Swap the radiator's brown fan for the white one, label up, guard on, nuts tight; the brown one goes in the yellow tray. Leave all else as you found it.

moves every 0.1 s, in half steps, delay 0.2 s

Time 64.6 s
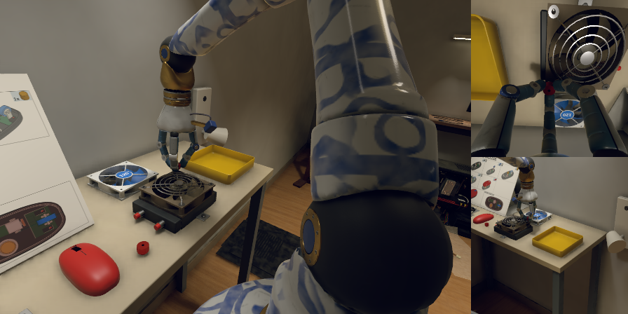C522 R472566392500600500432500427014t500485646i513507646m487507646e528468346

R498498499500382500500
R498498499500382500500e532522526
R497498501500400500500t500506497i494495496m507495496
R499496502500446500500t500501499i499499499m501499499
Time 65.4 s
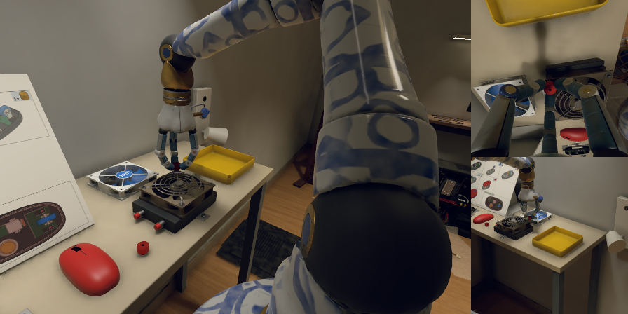C522 R472566392500600500537500407018t500483646i515509647m486508647e536473352

Rt500497500i502501499m497501500
hold
R500500500500530500500
R502498501500578500500m498501500
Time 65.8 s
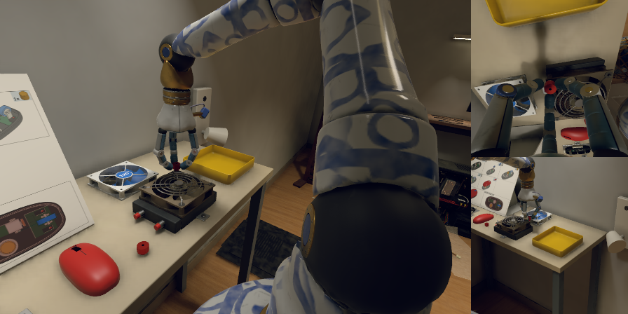C522 R472566392500600500537500407023t500480646i517510646m484509646e535473352

R503498499500610500500t500499500
R500498500502618501500i501501501
R500500500502618501500m499501501
R500500500500618500500e478488481
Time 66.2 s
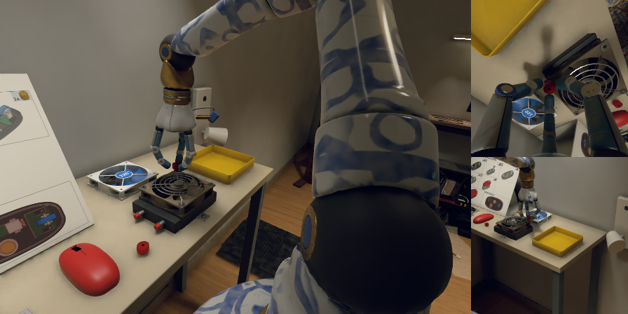C522 R472566392500600500467500406026t500479646i518510646m482510646e530469347

R500498500499618502500
R502498501499620502500
R503500499500620500500
R500500500500618500500
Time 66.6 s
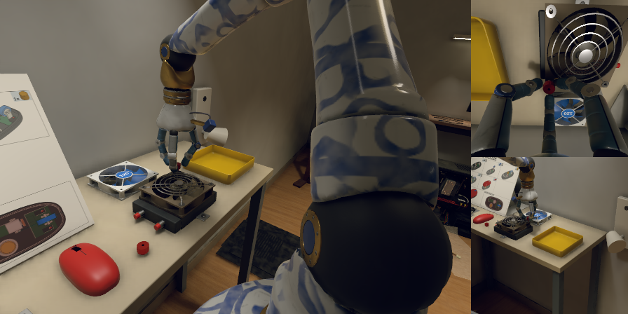C522 R472566392499600500406500467027t500479646i518511647m481511647e525466343

R500500500500618500500
R500498500500618500500e482494487
R500498500500620500500
R502500501500618500500
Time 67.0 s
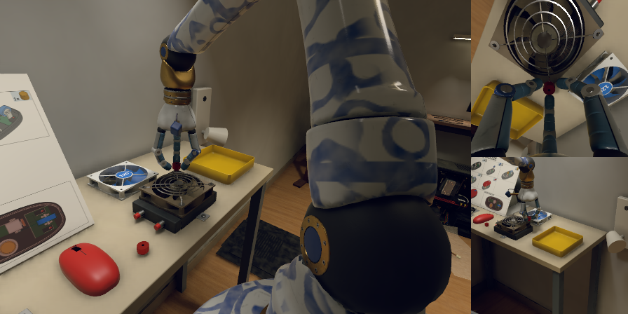C522 R472565392500600500415500553027t500479646i518511647m481511647e520464339

R500500500502618501500
R500500500502618501500
R500500500500618500500
R500500500500620500500e486498491
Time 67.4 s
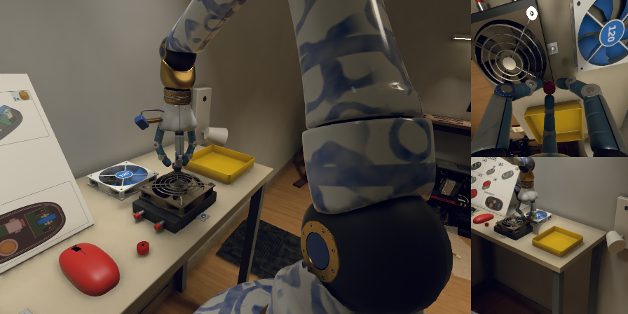C522 R472566392500600500488500599027t500479646i518511647m481511647e515463336

R500500500502620501500
R503502499502618501500i499499500m501499500
R501502498500618500500t500504501i495497500m505497500
R500502500500618500500
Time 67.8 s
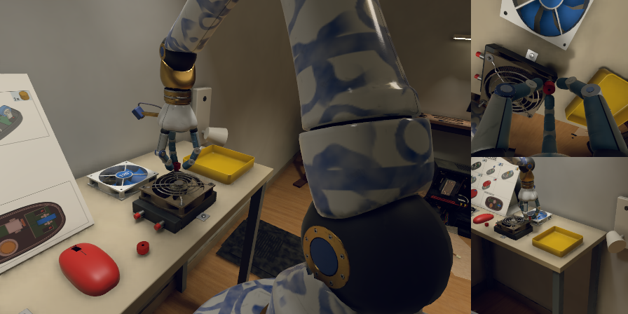C522 R472566392500600500570500571027t500479646i518511647m481511647e512463333

R500500500502588501500t500505500i495497499m505497499
R500500500502540501500t500506500i496497500m505497500
Rt500504498i495497498m505497498
Rt500507496i490495494m509495495
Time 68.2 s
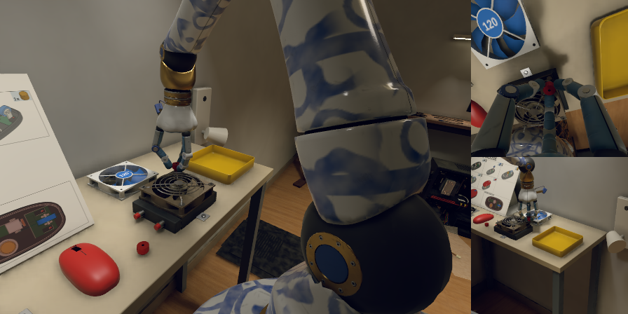C522 R472566392500600500599500517017t500484647i514508647m486508647e509463331

Rt500509495i486493492m513493492
R500498500500468500500t500507497i490495495m509495495
R500498500498420499500
R500498500498390499500t500507497i490494495m510496495e522502515
